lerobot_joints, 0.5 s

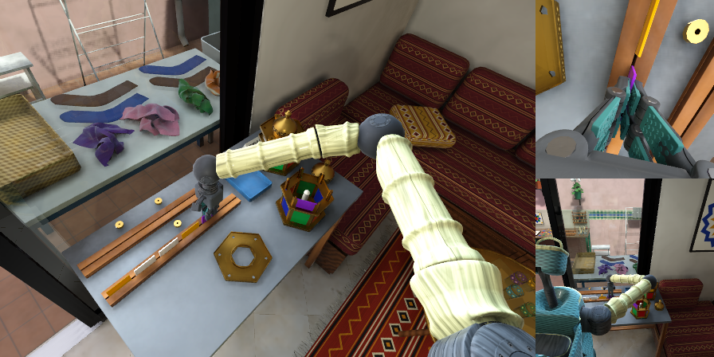R joints 87 42 69 96 -95 -67 -43, 761 -206 55, 0 0 -100, 99 14 0, 2. Torso joints 764. Base. Camera 278 83 948, 42 -48 -77, -63 -76 13
{"j1.pos": 87.0, "j2.pos": 42.0, "j3.pos": 68.6, "j4.pos": 95.6, "j5.pos": -94.8, "j6.pos": -67.2, "j7.pos": -43.4, "grip.pos": 2, "t1.pos": 764.2, "forward.pos": 0.0, "left.pos": 0.0, "turn_left.pos": 0.0}

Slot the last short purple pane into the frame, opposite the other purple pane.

{"j1.pos": 91.8, "j2.pos": 46.9, "j3.pos": 69.7, "j4.pos": 100.0, "j5.pos": -91.9, "j6.pos": -71.4, "j7.pos": -39.4, "grip.pos": 0, "t1.pos": 763.3, "forward.pos": 0.0, "left.pos": 0.0, "turn_left.pos": 0.0}
